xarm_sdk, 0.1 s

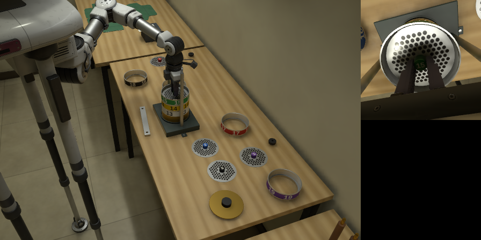R 623 -142 162, 0 0 -100, -35 -94 0, 20. Base. Camera -151 -1093 1034, 49 58 -65, 76 -65 0
arm.set_servo_cartesian([622.6, -142.0, 161.7, 179.9, 0.0, -20.5])
arm.set_gripper_position(158)
base.move(0.0, 0.0, 0.0)

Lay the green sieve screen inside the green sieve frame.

arm.set_servo_cartesian([622.6, -142.0, 153.3, 179.9, -0.1, -20.5])
arm.set_gripper_position(3)
base.move(-0.3, -0.1, 0.0)
